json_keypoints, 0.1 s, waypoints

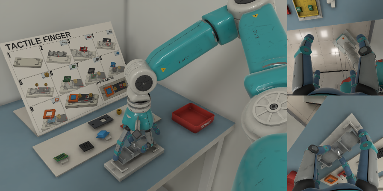R 282 -507 50, 0 0 -100, 78 -62 0, 33, tips 0 -23 122, 76 0 122, 0 24 123, -82 0 119. L 415 -50 260, 0 0 -100, 0 -100 0, 126, tips 0 73 123, 73 0 123, 0 -73 123, -73 0 123. Camera 208 36 536, 10 -85 -51, -99 -14 4
{"right": {"points": [282.1, -507.5, 169.6, 261.4, -490.6, 49.6, 303.2, -524.1, 49.6], "thumb": [0.0, -23.0, 122.5], "index": [75.5, 0.0, 121.7], "middle": [0.0, 23.8, 122.8], "ring": [-82.0, 0.0, 119.3]}, "left": {"points": [415.7, -49.6, 380.3, 415.5, -122.6, 260.3, 415.4, 23.5, 260.4], "thumb": [0.0, 72.7, 123.1], "index": [72.8, 0.0, 123.1], "middle": [0.0, -72.8, 123.1], "ring": [-72.8, 0.0, 123.1]}}

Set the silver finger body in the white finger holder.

{"right": {"points": [280.1, -503.4, 160.3, 265.2, -490.8, 40.3, 295.9, -515.7, 40.4], "thumb": [0.0, -7.4, 115.6], "index": [75.6, 0.0, 121.6], "middle": [0.0, 1.0, 111.8], "ring": [-81.8, 0.0, 119.5]}, "left": {"points": [415.5, -48.9, 380.3, 415.3, -121.8, 260.2, 415.1, 24.3, 260.3]}}
